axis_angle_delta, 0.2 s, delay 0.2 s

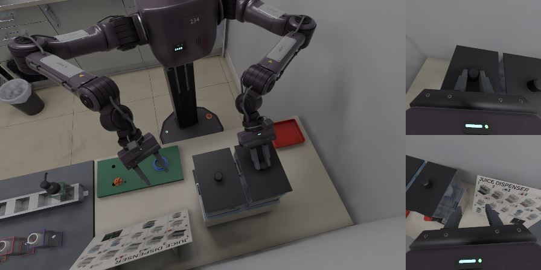R 595 -286 405, 62 17 -77, 27 -96 0, 55. L 684 45 367, 77 -6 -63, -7 -100 1, 27. Base. Camera 856 -222 1068, -44 16 -88, 39 92 -2

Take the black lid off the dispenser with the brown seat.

right position: 0.0 0.0 0.0
left position: 0.3 1.4 2.9; rotation: 0.41 -0.68 0.60 0.2; gripper: 1.4
base: 0.0 0.0 0.0
